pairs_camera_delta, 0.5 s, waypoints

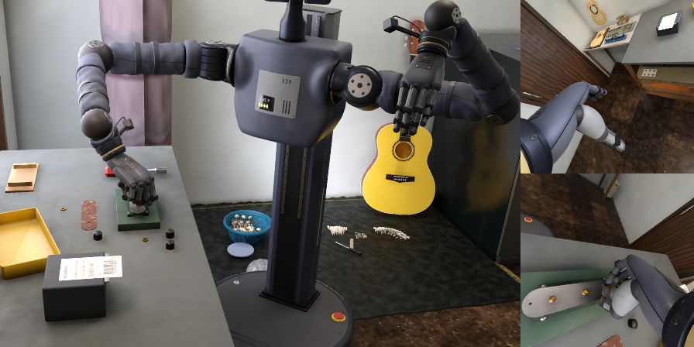R -297 80 1524, -7 91 40, 91 22 -34, 2, tips 18 34 106, 19 57 107, 6 45 63, -10 43 56, -22 41 51. L 301 -110 1281, -6 91 40, 45 -33 83, 96, tips 15 12 123, 21 -106 124, 4 -106 125, -13 -107 122, -28 -104 102. Camera 740, 6 -91 -40

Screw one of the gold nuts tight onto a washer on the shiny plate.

R: position x=-2 y=+2 z=+0 rotation rx=-2.8 ry=+35.9 rz=+15.4 grip=-2 thumb thumb_x=+1 thumb_y=+7 thumb_z=-3 index index_x=+1 index_y=-7 index_z=-4 middle middle_x=+0 middle_y=+0 middle_z=+0 ring ring_x=+0 ring_y=+0 ring_z=+0 little little_x=+0 little_y=+0 little_z=+0 | L: position x=+0 y=+1 z=-1 rotation rx=+0.0 ry=-0.1 rz=-0.1
